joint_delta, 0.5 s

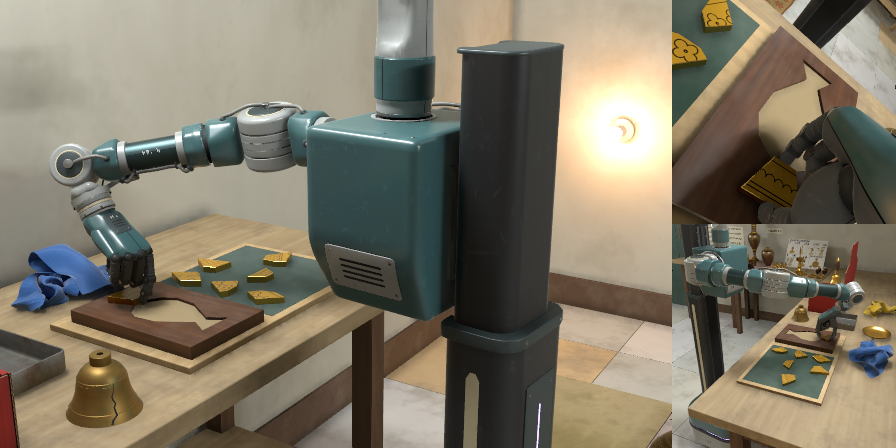R joints 88 -2 -101 41 -63 107 40, 562 42 47, 8 0 -100, -99 -8 -8, 23, tips 16 21 124, 15 73 125, 6 45 63, -10 43 56, -22 42 51. Torso joints 573. Base. Camera -559 895 571, 60 -75 -29, -78 -63 -1

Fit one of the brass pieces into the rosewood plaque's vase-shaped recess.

R495487500469504518484502t501498500i500501500m500500500r500500500l500500500 B500500500
